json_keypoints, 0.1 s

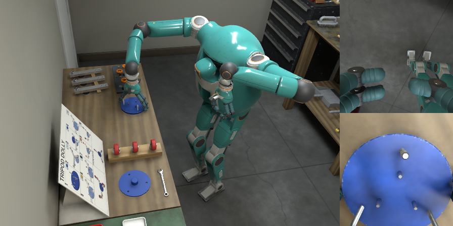R 502 -164 15, 0 1 -100, -59 81 1, 126, tips 0 -78 144, 12 79 144, -12 79 144. L 309 304 212, 0 0 -100, 0 -100 0, 26, tips 0 23 129, 12 -21 131, -12 -21 131. Base. Camera 1161 1081 1187, -45 -61 -66, -83 56 5
{"right": {"points": [502.6, -165.4, 135.0, 545.6, -223.0, 14.2, 459.3, -105.1, 15.7], "thumb": [0.0, -78.4, 143.7], "index": [11.5, 78.7, 144.3], "middle": [-11.5, 78.7, 144.3]}, "left": {"points": [309.0, 304.0, 332.4, 308.7, 280.7, 212.5, 308.7, 326.8, 212.4], "thumb": [0.0, 22.5, 129.4], "index": [11.5, -20.7, 130.6], "middle": [-11.5, -20.7, 130.6]}, "base": [0.0, 0.0, 0.000]}

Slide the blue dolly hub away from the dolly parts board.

{"right": {"points": [502.7, -165.5, 135.4, 543.1, -219.6, 14.7, 461.9, -108.6, 16.1], "thumb": [0.0, -69.4, 145.7], "index": [11.5, 64.7, 146.3], "middle": [-11.5, 64.7, 146.3]}, "left": {"points": [309.0, 304.0, 332.4, 308.7, 280.8, 212.4, 308.6, 326.7, 212.4], "thumb": [0.0, 23.1, 129.0], "index": [11.5, -20.5, 130.1], "middle": [-11.5, -20.5, 130.1]}}
